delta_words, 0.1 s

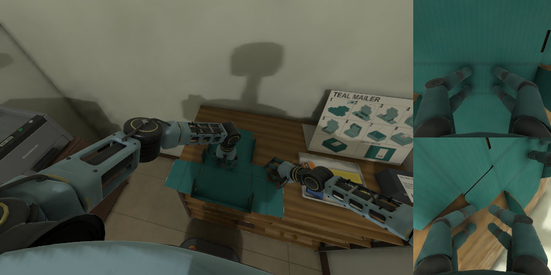R 295 660 327, -32 77 55, -53 -62 57, 20, tips 18 -18 131, 19 18 131, -19 18 131, -19 -18 131. L 83 668 365, 0 100 0, -97 0 26, 36, tips 19 26 131, 19 -25 131, -19 -26 131, -19 28 131. Base. Camera 1546, 0 79 61, 100 0 0

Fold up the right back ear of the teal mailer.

R left 5 down 2 away 3 tipaway 0 open 1t501499501i500500500m500501500r500500501 L down 12 near 1 tipright 1 close 4t500496500i500500501m500502501r500496501 B500500500
